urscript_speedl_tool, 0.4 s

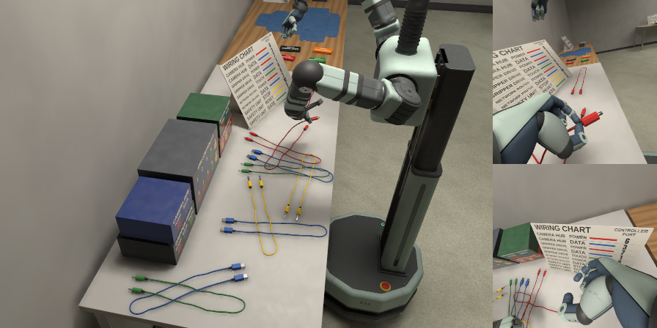R 167 719 1662, -8 53 -85, -56 68 48, 14, tips 14 20 91, 14 58 92, 5 37 62, -8 34 56. L 239 938 1371, 55 82 16, 28 0 -96, 0, tips 14 -30 91, 16 -44 93, 5 -38 53, -8 -36 47. Base. Camera 1867, -1 65 76, 100 1 0

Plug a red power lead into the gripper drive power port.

speedl(in_tool([0.001, -0.001, 0.001, 0.00, 0.00, 0.00]), a=5) # right
rq_move(210) # right
set_thumb([0.000, 0.000, 0.000]) # right
set_index([0.000, 0.000, 0.000]) # right
set_middle([0.000, 0.000, 0.000]) # right
set_ring([0.000, 0.000, 0.000]) # right
speedl(in_tool([-0.028, 0.122, -0.056, -0.39, 0.01, 0.56]), a=5) # left
rq_move(255) # left
set_thumb([0.000, 0.000, 0.000]) # left
set_index([0.000, 0.000, 0.000]) # left
set_middle([0.000, 0.000, 0.000]) # left
set_ring([0.000, 0.000, 0.000]) # left
set_base([0.000, 0.000, 0.000])
